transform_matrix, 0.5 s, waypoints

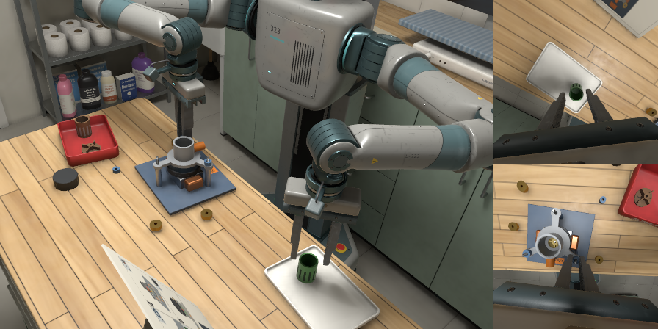R 495 -54 90, 0 0 -100, -30 -95 0, 17. L 602 393 76, -1 0 -100, 46 -89 0, 52. Camera 1188 658 777, -63 -47 -62, -63 78 5
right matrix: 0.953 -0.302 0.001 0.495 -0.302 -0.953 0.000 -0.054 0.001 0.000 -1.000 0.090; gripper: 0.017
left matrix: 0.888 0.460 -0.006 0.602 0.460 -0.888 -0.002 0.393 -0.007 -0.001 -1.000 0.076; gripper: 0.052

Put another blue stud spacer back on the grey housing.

right matrix: 0.954 -0.299 0.006 0.495 -0.299 -0.954 0.001 -0.054 0.005 -0.003 -1.000 0.089; gripper: 0.030
left matrix: 0.893 0.450 0.000 0.602 0.450 -0.893 0.002 0.392 0.001 -0.002 -1.000 0.076
